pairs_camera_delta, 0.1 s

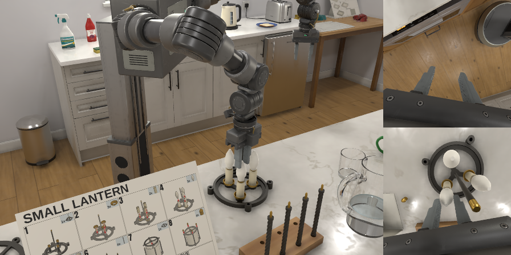R 157 106 1117, 1 89 46, 74 -31 59, 27. L 508 -322 1647, 2 88 47, -99 -6 16, 50. Base. Camera 759, -2 -89 -46

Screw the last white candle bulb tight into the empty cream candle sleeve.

R: position x=-1 y=+0 z=+0 rotation rx=+0.3 ry=+7.7 rz=+3.8 grip=-13 | L: position x=+0 y=+0 z=+1 rotation rx=+0.0 ry=+0.0 rz=+0.0 | base forward=+0 left=+0 turn_left=+0.0
